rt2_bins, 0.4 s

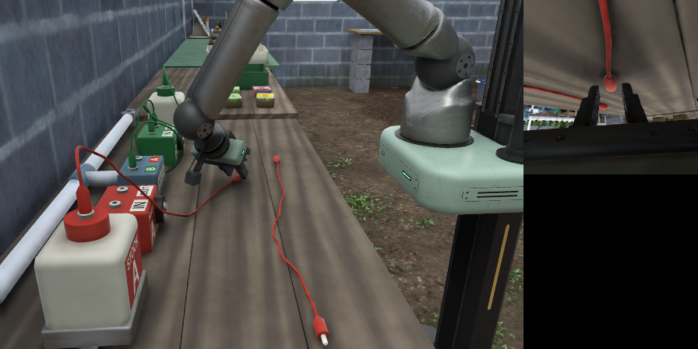R 476 -38 25, -36 -61 -71, 86 -51 0, 28. Base. Camera 507 926 397, -9 -93 -37, -100 9 0

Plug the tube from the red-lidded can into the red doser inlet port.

0 128 128 120 128 128 128 255 128 128 128
